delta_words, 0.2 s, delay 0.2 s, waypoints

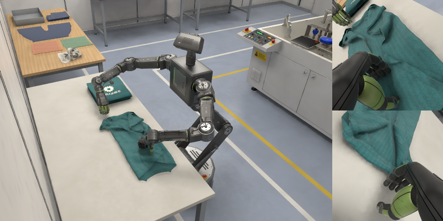R -416 1238 1718, -5 100 7, 46 9 -88, 35, tips 15 22 124, 21 72 125, 4 71 125, -13 72 121, -27 75 109. L -86 1255 1332, 0 100 0, 46 0 -89, 50, tips 15 -14 124, 21 -79 125, 4 -79 126, -13 -80 121, -27 -82 109. Base. Camera 1274, 1 58 81, 100 -2 0

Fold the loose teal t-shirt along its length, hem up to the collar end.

R up 50 near 10 tipaway 0t500499500i500500500r500500500l499500500 L right 2 down 2 near 2 tipaway 0 open 1t500501500i499500500m500500500r500500500l500499500 B500500500
